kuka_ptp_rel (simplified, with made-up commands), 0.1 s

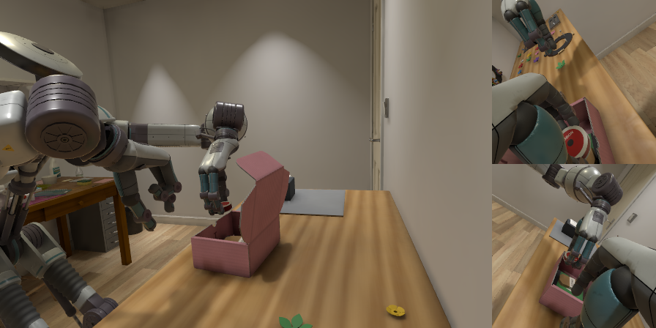R joints 112 67 -71 102 128 -65 -54, 688 -249 180, 5 26 -96, 13 96 26, 21, tips 21 29 154, 23 87 155, 9 55 93. L joints 114 37 -76 103 97 -65 -25, 707 -19 127, 8 0 -100, -6 100 0, 48, tips 21 -22 153, 30 -90 154, 6 -92 154. Torso joints 362. Base. Camera 1033 -727 351, -32 93 -16, 95 32 -6

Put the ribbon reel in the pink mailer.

R: PTP_REL {A1 0.03, A2 0.04, A3 0.01, A4 0.11, A5 -0.03, A6 0.03, A7 0.07}
R: GRIP(21.0)
L: PTP_REL {A1 -0.77, A2 -0.68, A3 -0.04, A4 -1.82, A5 -0.22, A6 0.24, A7 -1.50}
L: GRIP(33.9)
